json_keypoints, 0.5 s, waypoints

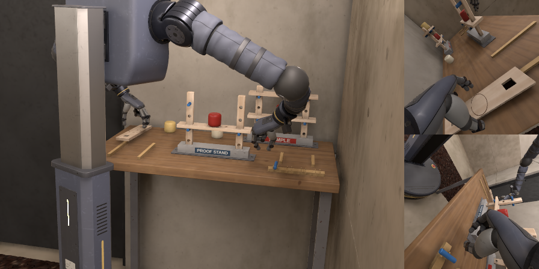R 482 -259 91, 43 17 -88, -42 91 -3, 10, tips 15 29 124, 15 65 126, 6 43 74, -10 40 66, -21 39 59. L 513 417 52, 0 0 -100, -41 91 0, 80, tips 15 1 124, 24 -94 125, 7 -94 126, -10 -40 66, -21 -39 60. Base. Camera -997 -1102 585, 77 58 -26, 61 -79 3
{"right": {"points": [429.8, -279.9, 197.0, 488.0, -272.8, 91.2, 475.3, -245.2, 90.4], "thumb": [15.1, 28.8, 124.1], "index": [15.1, 65.0, 125.7], "middle": [6.3, 43.4, 73.9], "ring": [-10.1, 40.1, 65.9], "little": [-21.4, 38.7, 59.3]}, "left": {"points": [513.5, 416.7, 171.8, 492.8, 462.9, 52.0, 533.7, 371.6, 51.5], "thumb": [14.7, 0.7, 124.4], "index": [23.9, -94.4, 125.4], "middle": [6.7, -94.4, 125.6], "ring": [-9.7, -39.8, 66.3], "little": [-21.4, -38.7, 59.6]}, "base": [0.0, 0.0, 0.000]}

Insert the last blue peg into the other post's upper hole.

{"right": {"points": [441.4, -328.2, 157.1, 498.7, -318.2, 51.1, 486.0, -290.4, 51.2], "thumb": [15.2, 28.8, 124.2], "index": [14.9, 64.7, 125.6], "middle": [6.2, 43.5, 73.5], "ring": [-10.1, 40.0, 65.9], "little": [-21.1, 38.8, 59.3]}, "left": {"points": [513.7, 416.8, 171.7, 492.9, 462.9, 51.9, 533.8, 371.7, 51.4], "thumb": [14.8, 0.6, 124.4], "index": [23.9, -94.5, 125.4], "middle": [6.6, -94.5, 125.6], "ring": [-9.8, -39.7, 66.3], "little": [-21.2, -38.6, 59.7]}}
